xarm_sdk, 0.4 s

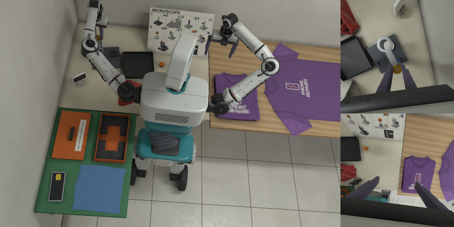R 377 -227 362, 0 0 -100, 0 -100 0, 128. L 557 497 158, 0 0 -100, 10 99 0, 31. Base. Camera -817 94 1789, 48 -5 -88, 8 -99 10
right.set_servo_cartesian([376.8, -227.2, 362.1, -180.0, 0.0, 0.0])
right.set_gripper_position(850)
left.set_servo_cartesian([557.0, 497.2, 157.6, -179.9, -0.2, 174.0])
left.set_gripper_position(205)
base.move(0.0, 0.0, 0.0)

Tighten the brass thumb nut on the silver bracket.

right.set_servo_cartesian([376.7, -227.2, 362.2, -180.0, 0.0, 0.0])
left.set_servo_cartesian([557.0, 497.2, 158.6, -179.9, -0.2, 125.9])
left.set_gripper_position(0)
base.move(-0.1, 0.0, 0.0)
